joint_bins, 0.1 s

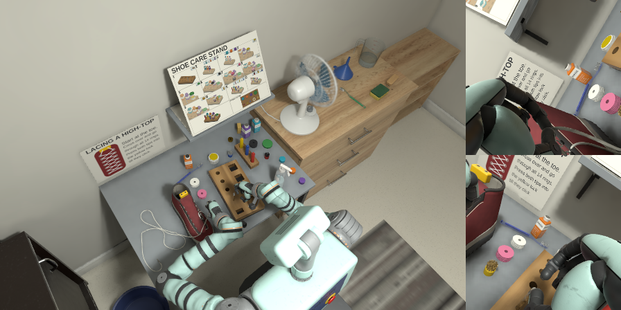R joints 32 15 -17 135 61 -135 95, 465 -104 177, 11 26 -96, 99 -6 10, 6, tips 15 26 91, 15 53 92, 5 36 62. L joints 61 31 -62 124 44 -126 108, 495 31 162, 43 14 -89, -89 23 -39, 0, tips 15 -33 91, 17 -42 92, 5 -38 53. Torso joints 233. Base. Camera -18 365 1505, 42 -36 -83, -62 -78 3

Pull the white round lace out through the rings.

128 126 125 127 125 128 129 19 128 128 128 128 128 128 128 128 128 129 133 137 133 133 134 132 0 128 128 128 128 128 128 128 128 128 128 128 128 128
